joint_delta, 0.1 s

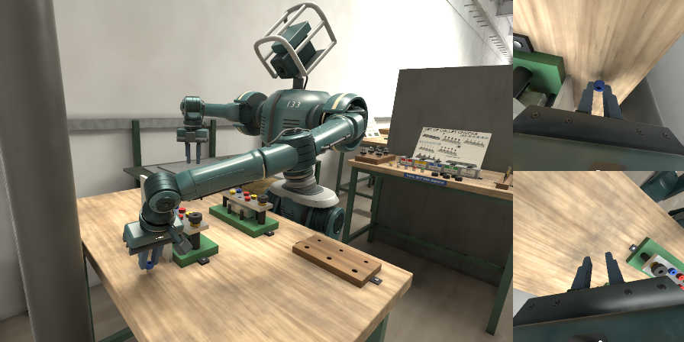R joints 90 75 -84 138 -84 94 18, 301 -263 166, 0 1 -100, -71 71 1, 26. L joints 81 10 -100 32 -61 69 -76, 630 86 34, -1 -42 -91, 100 -2 0, 18. Torso joints 432. Base. Camera 854 651 402, -68 -69 -25, -72 69 5

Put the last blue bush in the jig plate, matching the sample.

R499500499500499499500500 L536582490611516528468482 B500500500
